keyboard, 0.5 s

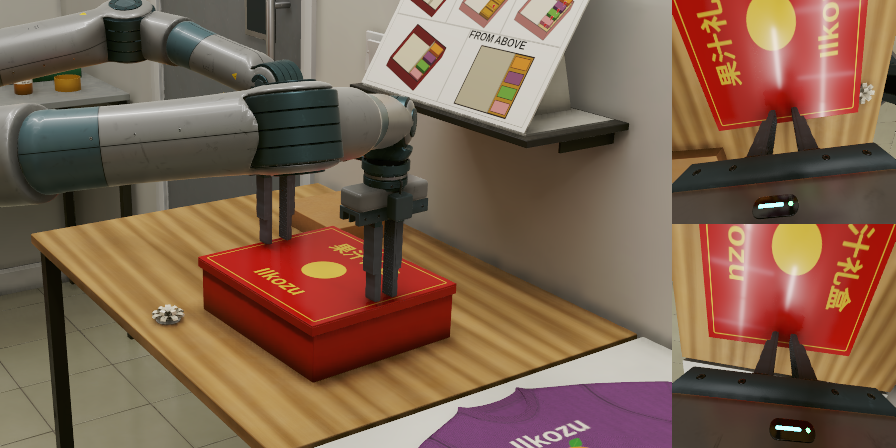R 79 605 1424, 0 100 0, 80 0 60, 21. L -92 603 1653, 0 100 0, -80 0 -60, 28. Base. Camera 714, 1 33 94, 100 -2 0

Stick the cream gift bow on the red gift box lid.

R> a1 r4 w1 i7 j5 L> a64 r22 s41 z27
